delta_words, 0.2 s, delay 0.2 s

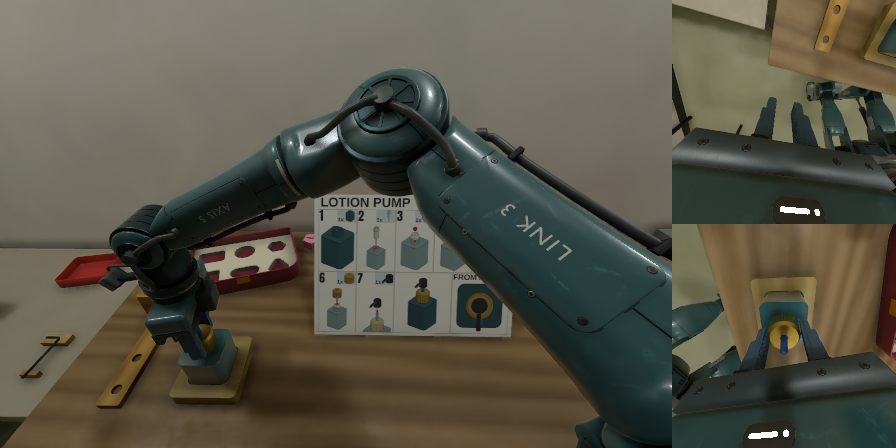R -222 400 253, 0 100 0, -19 0 98, 43. L -467 299 118, 1 100 0, 100 -1 -1, 22. Base. Head -15 34. Camera 512, 0 57 82, 100 0 0

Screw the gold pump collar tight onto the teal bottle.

R ccw 3 open 6 L right 0
